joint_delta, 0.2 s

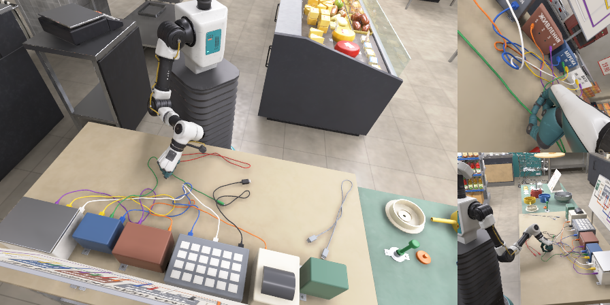R joints 3 22 105 -16 -98 57, 373 -446 4, -20 -10 -98, 45 -90 0, 0, tips 18 37 107, 19 50 107, 7 45 63, -10 43 56, -22 42 51. Torso joints 328. Base. Camera 1004 -691 910, -48 45 -75, 62 78 7

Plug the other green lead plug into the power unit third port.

R458531529529503527500t500507497i501495497m500500500r500500500l500500500 B500500500
